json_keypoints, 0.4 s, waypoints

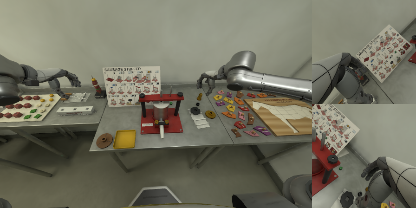R 609 -308 245, 0 1 -100, 97 25 0, 55, tips 13 15 134, 25 86 135, 6 86 135, -11 43 71. L 558 379 314, 17 -5 -98, -95 26 -17, 60, tips 12 -13 134, 25 -89 135, 7 -89 136, -11 -90 132. Base. Head -3 46. Camera 135 -4 636, 69 -4 -72, -5 -100 0
{"right": {"points": [608.6, -308.4, 364.8, 572.8, -317.0, 244.7, 644.9, -298.1, 244.9], "thumb": [12.8, 15.1, 133.6], "index": [25.4, 86.2, 135.4], "middle": [6.4, 85.6, 135.1], "ring": [-10.7, 43.5, 71.0]}, "left": {"points": [538.2, 384.3, 432.0, 520.2, 389.0, 306.8, 596.4, 368.2, 320.8], "thumb": [12.3, -12.5, 134.2], "index": [25.2, -89.2, 135.3], "middle": [6.6, -88.8, 135.7], "ring": [-11.3, -89.7, 131.8]}, "base": [0.0, 0.0, 0.000], "head": [-0.054, 0.803]}

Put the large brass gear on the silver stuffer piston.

{"right": {"points": [607.1, -403.9, 245.3, 570.0, -406.2, 125.2, 644.6, -401.0, 125.4], "thumb": [12.8, 14.5, 133.8], "index": [25.4, 86.3, 135.5], "middle": [6.4, 85.7, 135.1], "ring": [-11.2, 43.5, 71.3]}, "left": {"points": [537.8, 383.9, 432.3, 519.7, 388.7, 307.2, 596.0, 368.0, 321.1], "thumb": [12.3, -11.8, 134.2], "middle": [6.6, -89.5, 135.5], "ring": [-11.2, -89.9, 131.9]}, "base": [0.0, -0.1, 0.000]}
